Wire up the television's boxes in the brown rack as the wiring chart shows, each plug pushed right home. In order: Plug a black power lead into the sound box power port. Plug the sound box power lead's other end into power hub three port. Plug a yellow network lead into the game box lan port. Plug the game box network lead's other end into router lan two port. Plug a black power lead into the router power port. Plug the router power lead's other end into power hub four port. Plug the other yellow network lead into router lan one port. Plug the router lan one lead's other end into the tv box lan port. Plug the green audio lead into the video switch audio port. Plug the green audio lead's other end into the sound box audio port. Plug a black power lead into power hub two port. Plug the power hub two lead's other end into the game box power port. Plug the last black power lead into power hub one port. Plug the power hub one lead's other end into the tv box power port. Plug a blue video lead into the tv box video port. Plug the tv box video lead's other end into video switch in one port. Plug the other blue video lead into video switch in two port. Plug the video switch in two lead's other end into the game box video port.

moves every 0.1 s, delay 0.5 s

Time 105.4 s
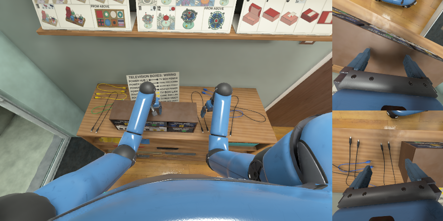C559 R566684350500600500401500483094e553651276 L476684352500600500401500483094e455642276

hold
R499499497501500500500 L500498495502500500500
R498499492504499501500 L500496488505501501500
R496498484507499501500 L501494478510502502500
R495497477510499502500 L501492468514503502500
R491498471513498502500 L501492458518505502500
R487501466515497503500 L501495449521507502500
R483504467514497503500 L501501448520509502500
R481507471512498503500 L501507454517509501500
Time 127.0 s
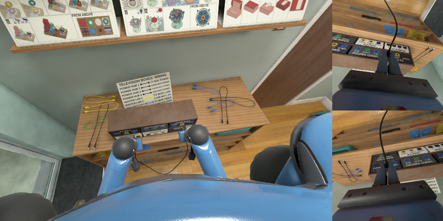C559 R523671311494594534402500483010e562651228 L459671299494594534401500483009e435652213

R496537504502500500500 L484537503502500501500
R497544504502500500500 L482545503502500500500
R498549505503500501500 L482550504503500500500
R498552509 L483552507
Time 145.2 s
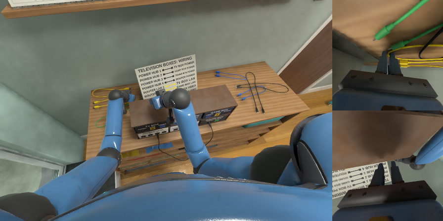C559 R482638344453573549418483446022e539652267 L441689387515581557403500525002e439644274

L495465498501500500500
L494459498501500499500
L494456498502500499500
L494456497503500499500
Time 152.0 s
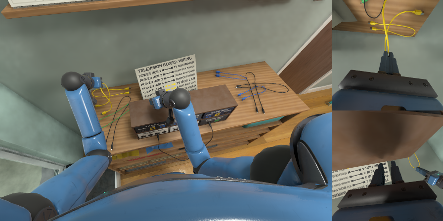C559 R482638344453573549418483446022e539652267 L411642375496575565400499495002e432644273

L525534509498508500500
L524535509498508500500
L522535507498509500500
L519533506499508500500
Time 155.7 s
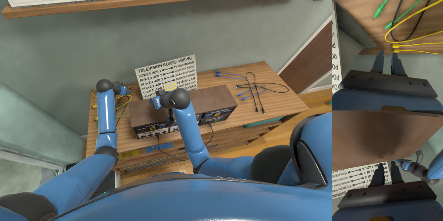C559 R482638344453573549418483446022e539652267 L433670384512584553401505515023e436642277

L479500484490472496515
L479500484491472496500
L480500484492472496500
L480499483493471497500
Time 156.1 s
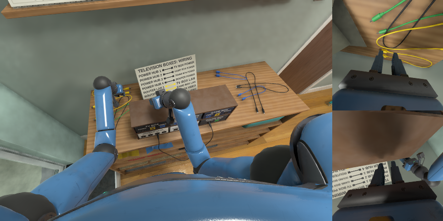C559 R482638344453573549418483446022e539652267 L424671378502591541403512477026e435640279

L479500483494471497503
L480501483495471497489
L480502482495471497500
L480502482496470497500
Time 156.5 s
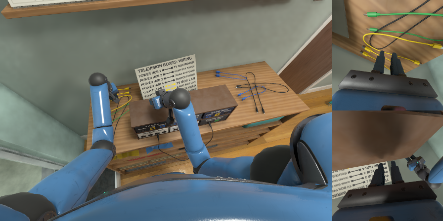C559 R482638344453573549418483446022e539652267 L415671371494596526422512438020e433639282

L480503482497470497500
L480505482497471496500
L480507482498471496500
L481507482499471496500
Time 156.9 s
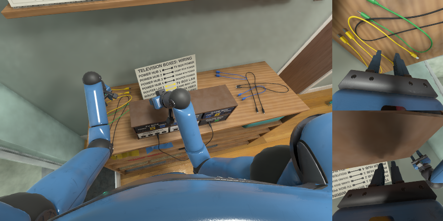C559 R482638344453573549418483446022e539652267 L406671364490599514458508410034e430638282

L482508482500471496500
L482508482500472496500
L484508484499476496500
L487507486499479497500
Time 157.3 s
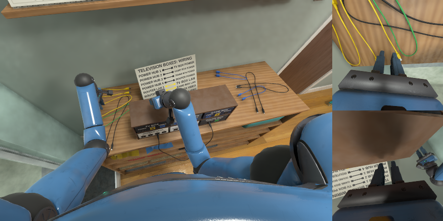C559 R482638344453573549418483446022e539652267 L397673356492600505502505400021e426638280

L491505489500484498500
L493503492500489498500
L496501496500494499500
L499500499
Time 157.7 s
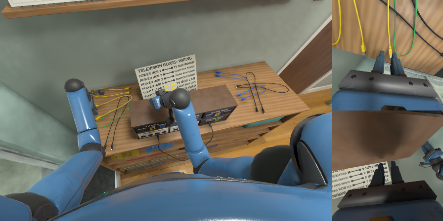C559 R482638344453573549418483446022e539652267 L389677348496600502544503410021e422640277

hold
L500500500500500500500
L500502500
L500511501499501500500
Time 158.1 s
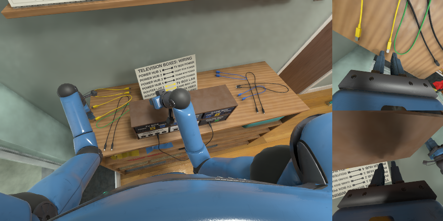C559 R482638344453573549418483446022e539652267 L385679344500600501562500422021e421640275

L501520501499503500500
L501523501
L500521500
L500514500
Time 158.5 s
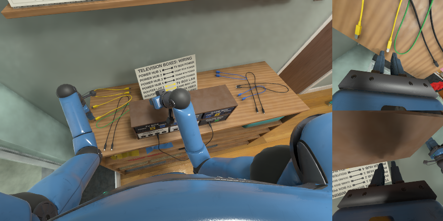C559 R482638344453573549418483446022e539652267 L385679344500600501563501422021e421640275

L500508500
hold
hold
L500500500500500500479
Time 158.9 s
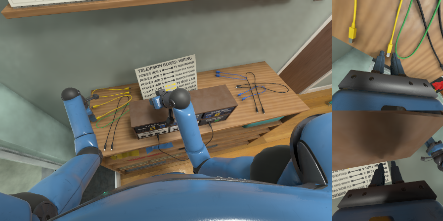C559 R482638344453573549418483446022e539652267 L385689344500600500561500421021e421641274

hold
hold
hold
hold
